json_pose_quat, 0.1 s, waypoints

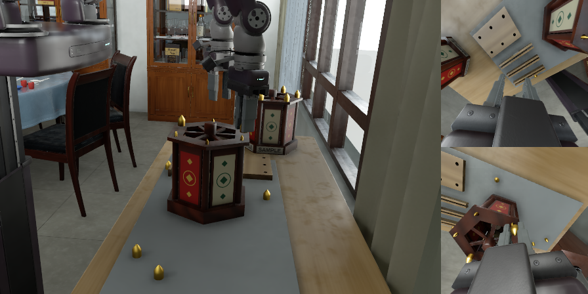R 500 -66 229, 0 -1 -100, 51 -86 1, 17. L 424 221 232, -1 -1 -100, -70 -71 1, 40. Base. Camera 497 -927 471, -5 94 -32, 100 7 4
{"right": {"position": [0.500, -0.066, 0.229], "rotation": [0.005, 0.965, 0.264, -0.001], "gripper": 0.017}, "left": {"position": [0.424, 0.221, 0.232], "rotation": [0.004, 0.925, -0.379, -0.002], "gripper": 0.040}, "base": [0.000, 0.000, 0.000]}

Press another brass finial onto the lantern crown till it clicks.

{"right": {"position": [0.502, -0.059, 0.226], "rotation": [-0.001, 0.965, 0.263, 0.000], "gripper": 0.008}, "left": {"position": [0.423, 0.220, 0.232]}, "base": [0.001, 0.000, 0.001]}
